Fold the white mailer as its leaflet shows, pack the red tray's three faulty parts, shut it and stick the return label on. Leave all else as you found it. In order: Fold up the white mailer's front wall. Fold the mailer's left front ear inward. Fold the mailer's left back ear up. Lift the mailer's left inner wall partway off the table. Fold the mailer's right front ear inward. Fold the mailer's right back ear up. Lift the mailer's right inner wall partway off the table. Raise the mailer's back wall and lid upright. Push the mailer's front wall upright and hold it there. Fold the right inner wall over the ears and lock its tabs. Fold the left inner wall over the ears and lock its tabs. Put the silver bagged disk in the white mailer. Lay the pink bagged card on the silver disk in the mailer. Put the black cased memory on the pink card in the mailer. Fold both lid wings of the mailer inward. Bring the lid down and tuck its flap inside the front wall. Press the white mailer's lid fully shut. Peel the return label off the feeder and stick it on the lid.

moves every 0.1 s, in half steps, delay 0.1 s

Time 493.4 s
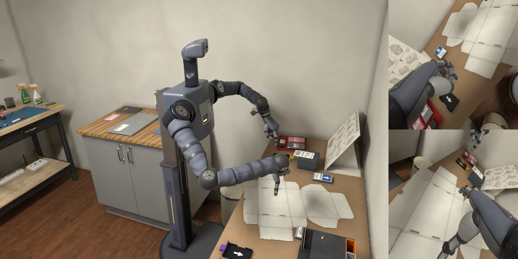C524 R586711541500600500532500595096t515464607i521629607m504631609r487631604l470623586e505669503 L596698640486598516431479569000t533422595i529390621m505460564r491462559l478463555e566642728

L475518477497510500500e504518490
L487510490e501508496
hold
hold
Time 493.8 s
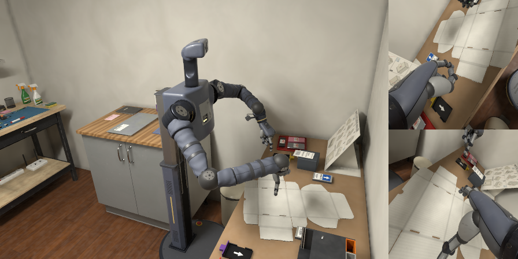C524 R586711541500600500532500595096t515464607i521629607m504631609r487631604l470623586e505669503 L590703635488598515437481575000t533422595i529390621m505460564r491462559l478463555e567647726

hold
R508540517501492501500t500505505i500495505m500494505r500495504l502496505 L493512493500502500500
R516578533501486501500 L486524483497504500500
R518594541500486500500i500494505m500494505r500495504 L484528479496504499500
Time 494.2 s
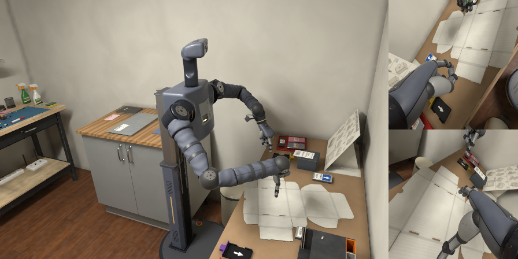C524 R587717543499600501528500596096t515466609i521627610m504628611r487628606l471620589e506670504 L588705633488598515438481576000t533422595i529390621m505460564r491462558l478463555e567648725

R520592540499488499500t500503502i500495503m500496503r500496504 L486528480497504497500
R514586534500488500500t500503502m500497502r500496503 L483528480497506497500
R510574524500490500500t500503502 L482528479497506497500
R506560514t500502501i500498502m500498501 L483528480497504497500
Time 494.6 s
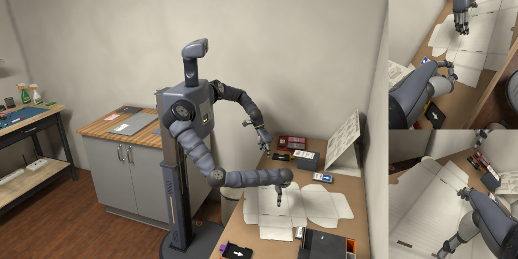C524 R591736551499600501519500598096t515471613i521621614m504622615r487623611l472618592e513676515 L585711629490599512440484579000t533422595i529390621m505460564r491462559l478463555e567654723

R503548506t500499499i500500501m500499500 L483528480497504500500
R500544500t500501500i500499500m500499500 L483528480496504499500
R500538500t500506504i500497501m500498501 L480528480497504497500
R499524499t500499500i500499500m500500501 L480526480497504497500
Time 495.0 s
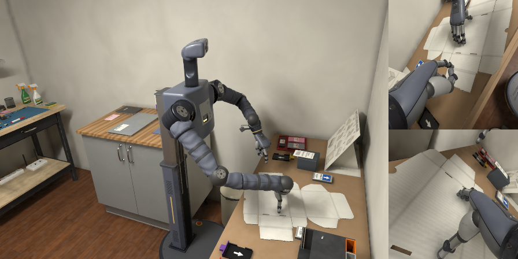C524 R592746552500600501518499598096t515472613i521620615m505621614r487622611l472618592e515679521 L582717625492599510442487581000t533422595i529390621m505460564r491462559l478463555e565660720

Rt500503502i500498501m499499502 L480524480497504497500
R497520500t501509505i500495503m499497503 L480526480496504499500
Rt501512506i500494503m499496502 L480524480496504499500
R494520506496502504500t500511505i500495502 L476522482496504499500
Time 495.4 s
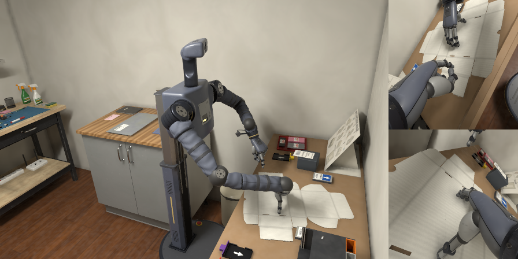C524 R592746552501600502518498598096t515471613i521618616m505621614r487622611l472618592e516679522 L577722620494599508445490583000t533422595i529390621m505460564r491462558l478463555e563666717

R492520511497506503500t500508504i500498501m499497502 L473520482496504499500
R490520513497508503500t501506503m499499502 L473518482496502496500
R490520516496508504500t502504502i500501500 L473516484496502496500
R489520517496508504500t503503501 L472514486496502499500
